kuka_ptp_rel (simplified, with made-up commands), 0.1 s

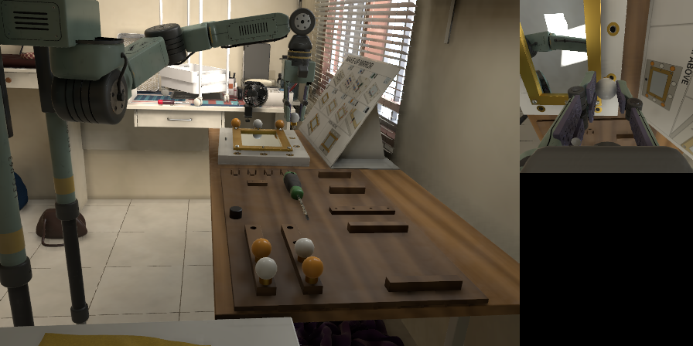R joints -79 102 80 84 79 101 83, 678 335 116, 0 0 -100, 100 2 0, 27. Torso joints 590. Base. Camera 492 -881 366, 7 94 -33, 100 -6 5

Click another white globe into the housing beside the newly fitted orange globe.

PTP_REL {A1 0.67, A2 -0.28, A3 0.63, A4 -4.08, A5 0.93, A6 -0.16, A7 3.83}
GRIP(0.3)
